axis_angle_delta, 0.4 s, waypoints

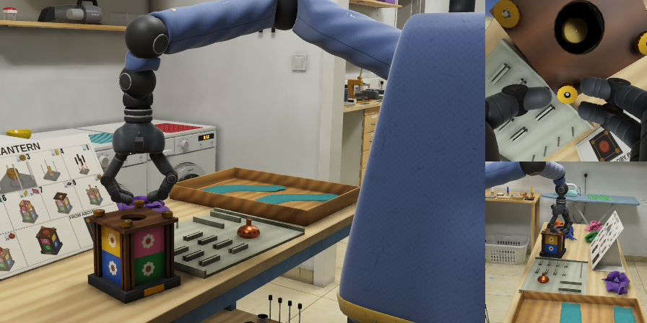R 693 76 166, 0 0 -100, 73 68 0, 29, tips 0 -27 159, 15 24 161, -15 24 160. Camera -242 975 506, 58 -79 -19, -80 -59 2

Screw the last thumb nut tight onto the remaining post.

position: 0.1 -0.1 -0.1; rotation: 0.00 0.00 1.00 45.8; gripper: 2.9; thumb: 0.0 -0.1 0.0; index: 0.0 0.1 0.0; middle: 0.0 0.1 0.0
